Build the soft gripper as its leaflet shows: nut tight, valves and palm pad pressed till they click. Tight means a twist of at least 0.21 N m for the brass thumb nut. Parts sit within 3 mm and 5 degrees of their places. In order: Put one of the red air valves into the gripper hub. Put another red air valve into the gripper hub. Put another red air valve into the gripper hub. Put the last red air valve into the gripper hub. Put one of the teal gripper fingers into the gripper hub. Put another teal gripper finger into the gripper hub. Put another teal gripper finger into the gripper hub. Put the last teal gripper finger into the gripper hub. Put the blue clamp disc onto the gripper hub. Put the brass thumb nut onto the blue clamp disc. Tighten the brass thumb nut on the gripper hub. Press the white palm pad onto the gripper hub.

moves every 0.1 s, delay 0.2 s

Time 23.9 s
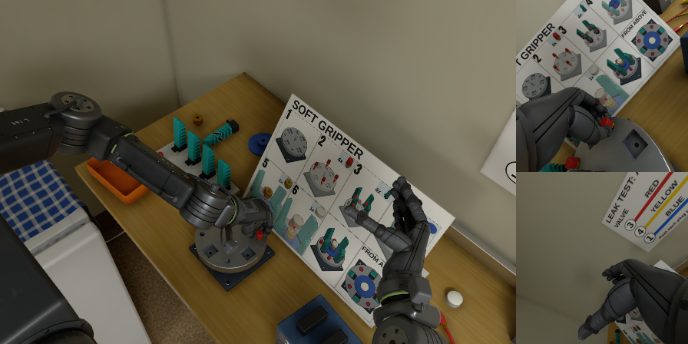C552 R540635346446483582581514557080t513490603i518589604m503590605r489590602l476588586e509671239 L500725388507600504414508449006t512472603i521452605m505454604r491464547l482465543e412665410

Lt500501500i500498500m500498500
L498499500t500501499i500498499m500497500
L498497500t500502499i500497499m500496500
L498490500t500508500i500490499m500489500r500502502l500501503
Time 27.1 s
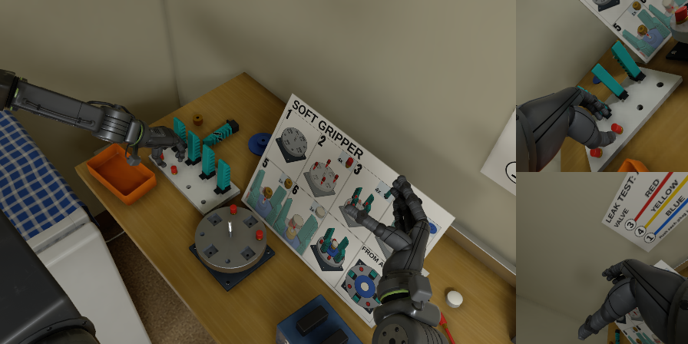C552 R540635347446483582581514557080t513490603i518589604m503590605r489590602l476588586e509671239 L447731443505600504414506449028t513481605i520441606m505441605r492466555l482468550e361648420

L499517499
hold
hold
hold
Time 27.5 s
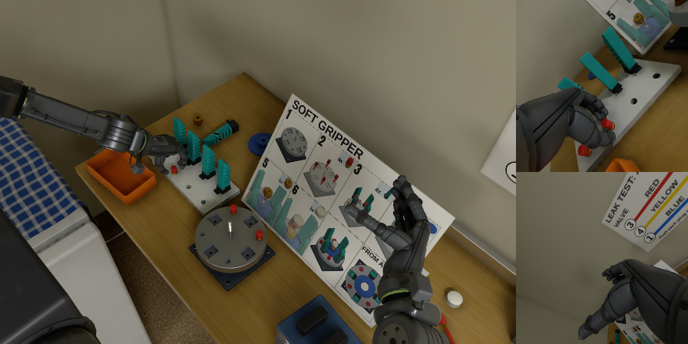C552 R540636347446483582581515557080t513490603i518589604m503590605r489590602l476588586e509671239 L447738443505600503415506448028t513481605i520441606m505441605r492466555l482468550e364652420

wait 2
L500501500t500495500i500506500m500505500
hold
Lt500495500i500507500m500505500
Lt500496500i500507500m500505500
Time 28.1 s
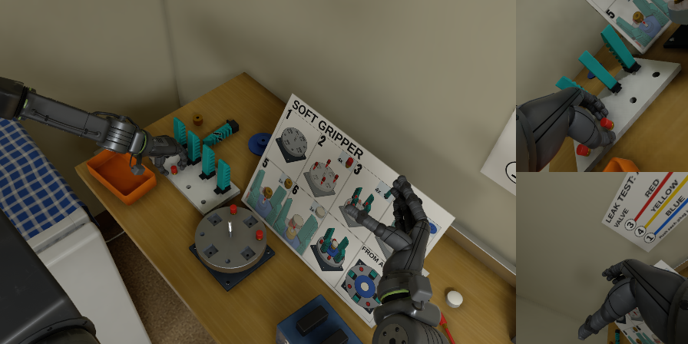C552 R540635347446483582581514557080t513490603i518589604m503590605r489590602l476588586e509671239 L447739444505600504415506448026t513480605i520442606m505442605r492466555l482468550e364653420

L499500499t500496500i500507500m500505500
Lt500496500m500505500
Li500503499m500505500
L500498499t500495498i499504498m500501499
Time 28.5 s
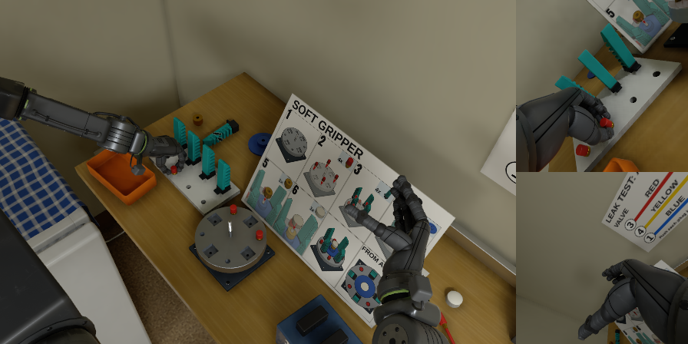C552 R540635347446483582581514557080t513490603i518589604m503590605r489590602l476588586e509671239 L447739444505600504415506448013t513475605i520451606m505449605r492466555l482468550e365653420

L500489498t501491497i499506498m500502498r500500497l501500498
L501478495t501488496i499507498m500503498
L506468481m500504498
L513462465t502488497i498508497m500505498r500500498l501500498
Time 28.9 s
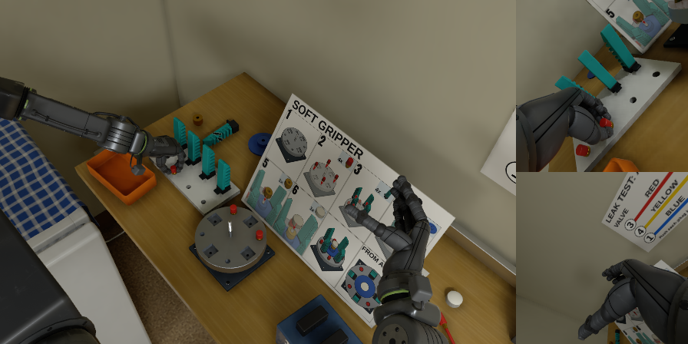C552 R540636347446483582581514557080t513490603i518589604m503590605r489590602l476588586e509671239 L447738444505600504415506448009t512473604i520452606m505451605r492466555l482468549e365653420

L520462449t502488496i497509497r500500498e501493502
L523465440t503486495i497510496m500506497r500500498l500500498e509498503
L526470435t503484494r500500498l500500498e517504503
L526474432t503483494i498511496m499507497r500500498e524509503
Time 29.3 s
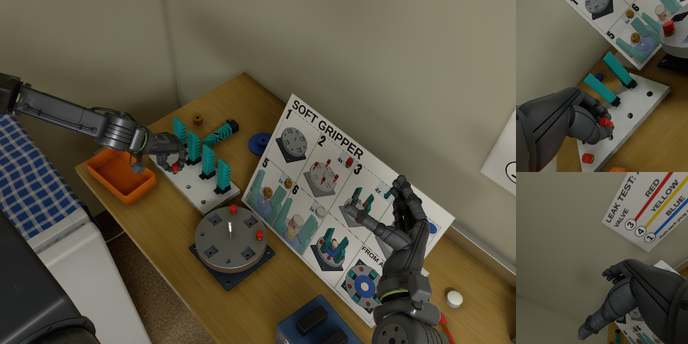C552 R540635347446483582581514557080t513490603i518589604m503590605r489590602l476588586e509671239 L450728435505600504415506448007t512472604i520453606m505452605r492466552l483467547e362649420

L527478430r500500498l500499498
L527481429r500499498
L527487430
L525494433
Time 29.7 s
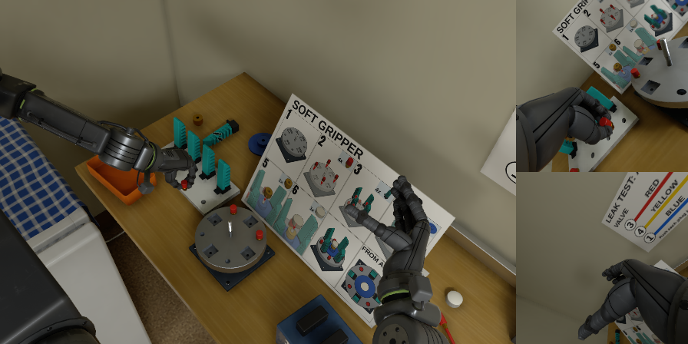C552 R540636347446483582581514557080t513490603i518589604m503590605r489590602l476588586e509671239 L459719415505600504415506448007t512472604i521453606m505452604r492467549l482467545e368651421

L520504447e540524491
L513512464e529519491
L506512481t504484494i497511495m500506497r500499499l500499499
Lt504486496i497510496m500505498
